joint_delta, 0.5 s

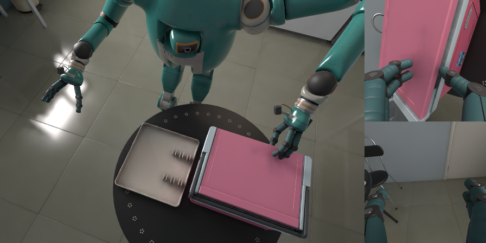R joints -5 34 12 129 20 -40 110, 466 -387 870, 94 -1 -35, -1 -100 -1, 126, tips 0 -75 146, 12 74 147, -12 74 147. L joints 71 127 -79 130 -93 15 -142, 431 427 972, 68 -18 -71, -73 -16 -66, 44, tips 0 32 146, 12 -29 147, -12 -29 147. Torso joints 446. Base. Camera 755 187 1619, -44 -11 -89, -31 95 3

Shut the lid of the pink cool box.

R501500500500500500500500t500500500i500500500m500500500 L493501470514399471580498t500499500i500499500m500500500 B500500500
